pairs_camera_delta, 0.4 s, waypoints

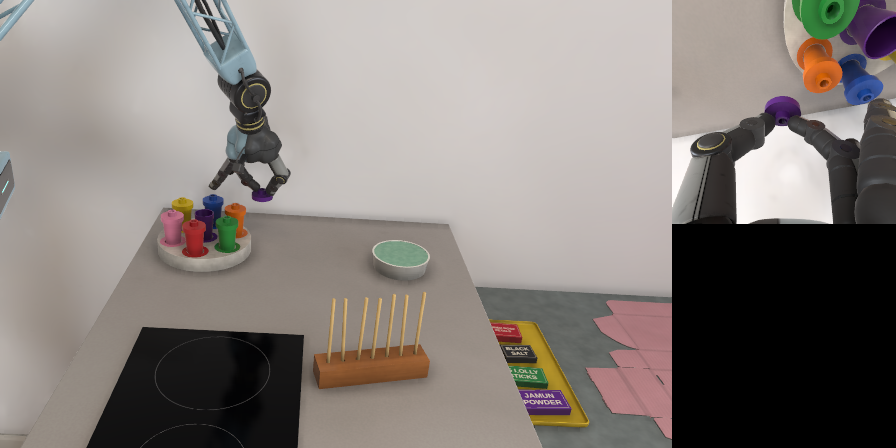R -172 -90 1403, 3 65 76, -95 -22 23, 15, tips 0 -23 176, 30 106 171, 0 15 178, -30 94 176. Camera 687, 7 -90 -43

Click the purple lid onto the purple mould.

position x=-85 y=-5 z=-40 rotation rx=-0.5 ry=+2.7 rz=+1.4 grip=-15 thumb thumb_x=+0 thumb_y=+5 thumb_z=-1 index index_x=+0 index_y=+3 index_z=-2 middle middle_x=+0 middle_y=-6 middle_z=-2 ring ring_x=+0 ring_y=+4 ring_z=-2
